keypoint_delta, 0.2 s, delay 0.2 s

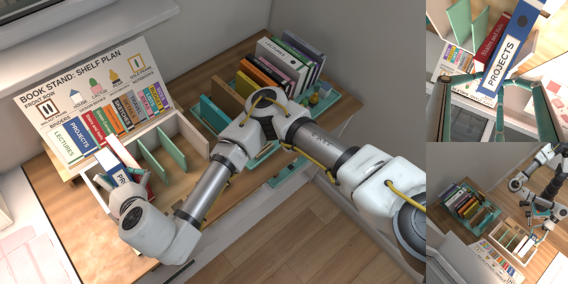R -257 744 344, -47 62 63, -81 -3 -58, 32, tips 0 -39 198, 6 12 194, -5 13 194. Base. Camera 1007, 0 85 52, 100 0 0

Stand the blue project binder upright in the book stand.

R549519440488500490513502508t500543486i496472492m494473497 B500500500
